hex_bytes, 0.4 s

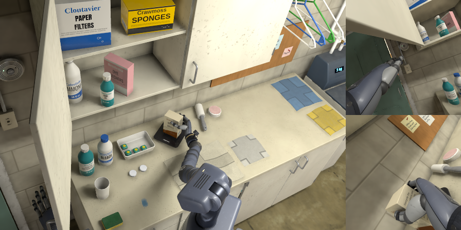R 189 1631 1499, -88 -5 48, 48 -3 88, 55, tips 15 12 124, 20 82 125, 4 82 125, -12 82 121, -28 86 109. L -315 1349 717, -16 66 73, 48 70 -53, 30, tips 56 -104 74, 27 -144 97, 5 -153 102, -18 -145 97, -40 -122 85. Camera 1793, 8 73 68, 99 -11 0

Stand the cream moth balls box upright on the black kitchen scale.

70A7F87F17FF8267FD9558087CF80C7FF8198078008008008008008008017F4800800800800800800800B0C800800800800800800800800800800800800800800800
